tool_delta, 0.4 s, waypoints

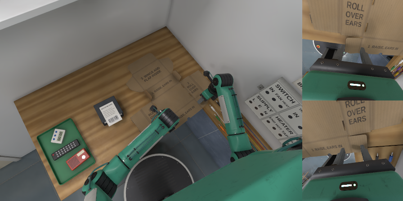R 381 940 374, -11 99 -7, 80 13 58, 50. L 158 938 211, 10 99 7, 80 -12 59, 50. Camera 1839, 8 93 35, 100 -8 0

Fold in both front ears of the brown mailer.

R501509520520500500500 L500490521480500499500
